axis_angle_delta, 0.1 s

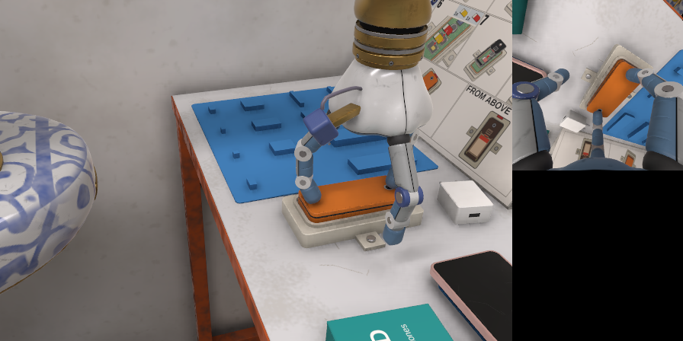R 483 -180 43, 0 2 -100, 9 100 2, 91, tips 0 -54 147, 47 26 146, -46 27 146. Camera 228 -538 337, 30 80 -52, 93 -36 -1

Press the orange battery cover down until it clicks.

position: 0.0 0.0 -0.9; rotation: -0.90 0.42 -0.08 0.9; gripper: 9.2; thumb: 0.0 0.0 0.0; index: -0.1 0.1 0.1; middle: -0.2 0.1 0.2
